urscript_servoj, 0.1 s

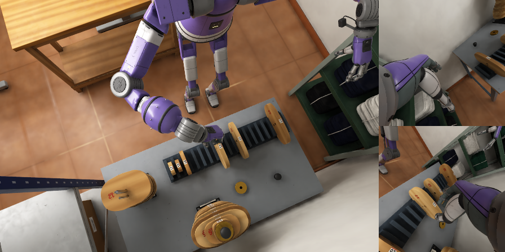R joints 66 47 -48 101 -97 71 108, 496 -151 206, 37 -3 -93, -22 97 -12, 26, tips 15 26 124, 24 67 125, 6 68 125, -10 40 66. L joints 91 109 -74 125 82 -50 21, 366 428 323, 0 0 -100, -100 0 0, 96, tips 15 12 123, 21 -106 124, 4 -106 125, -13 -107 122. Torso joints 477. Base. Camera 630 -283 1187, -23 6 -97, 28 96 0
servoj([1.1551, 0.8232, -0.8364, 1.7631, -1.6968, 1.2446, 1.8809]) # right
rq_move(186) # right
set_thumb([0.015, 0.026, 0.124]) # right
set_index([0.024, 0.067, 0.125]) # right
set_middle([0.006, 0.068, 0.125]) # right
set_ring([-0.010, 0.040, 0.066]) # right
servoj([1.5956, 1.9097, -1.2853, 2.1835, 1.4226, -0.8764, 0.3742]) # left
rq_move(0) # left
set_thumb([0.015, 0.012, 0.123]) # left
set_index([0.021, -0.106, 0.124]) # left
set_middle([0.004, -0.106, 0.125]) # left
set_ring([-0.013, -0.107, 0.122]) # left
set_torso([0.477])
set_base([0.000, 0.000, 0.0000])

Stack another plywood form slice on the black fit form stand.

servoj([1.1527, 0.7286, -0.8467, 1.6797, -1.6935, 1.2209, 1.9833]) # right
servoj([1.5957, 1.9100, -1.2857, 2.1834, 1.4234, -0.8756, 0.3737]) # left
